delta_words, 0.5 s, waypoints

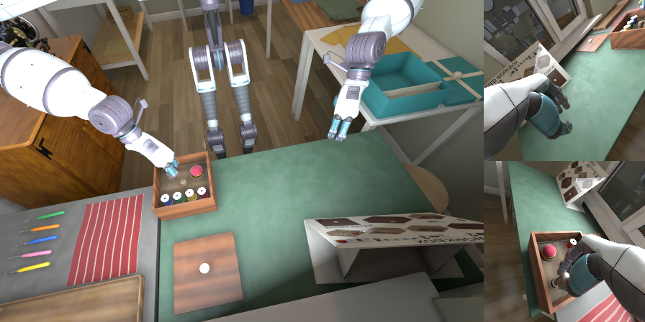R -307 633 412, -13 99 9, 82 16 -55, 5, tips 22 43 153, 34 67 154, 9 72 155. L 283 581 512, 0 100 0, 24 0 97, 28, tips 21 -34 153, 34 -82 155, 9 -82 155. Base. Camera 745, -6 83 56, 100 7 0

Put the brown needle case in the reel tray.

R left 2 down 7 tipaway 0 close 5t501517494i498493497m499491496 L right 0 open 1t500500500i500500500m500500500 B500500500
